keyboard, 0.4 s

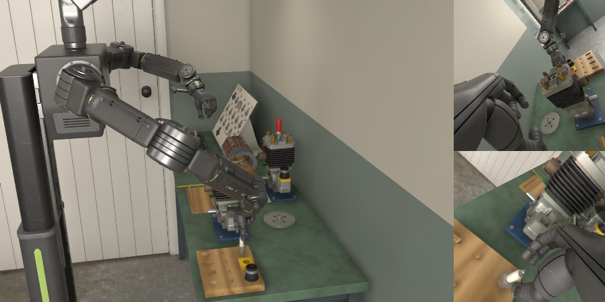R 31 691 1212, -1 100 0, -17 0 99, 32, tips 13 17 104, 20 62 105, 5 62 105, -8 34 56, -18 33 51. L -83 463 1631, 17 95 -26, -51 31 80, 18, tips 14 -18 90, 14 -60 91, 5 -36 62, -8 -34 55, -18 -32 50. Base. Camera 776, -1 34 94, 100 2 0

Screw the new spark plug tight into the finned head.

R> f3
